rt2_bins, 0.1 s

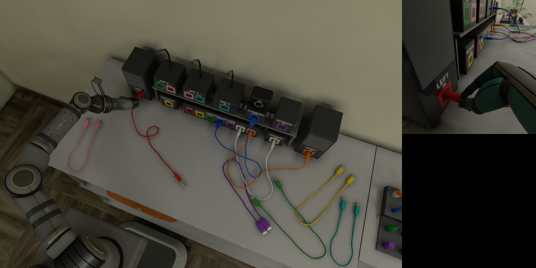R 619 156 36, 70 -2 -71, -1 -100 1, 0, tips 10 32 104, 14 45 105, 5 37 55. Base. Camera 162 -315 1000, 39 17 -91, 37 -93 -1

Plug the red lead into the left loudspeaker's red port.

0 129 128 127 128 128 128 255 128 128 128 128 128 128 128 128 128 128 128 128
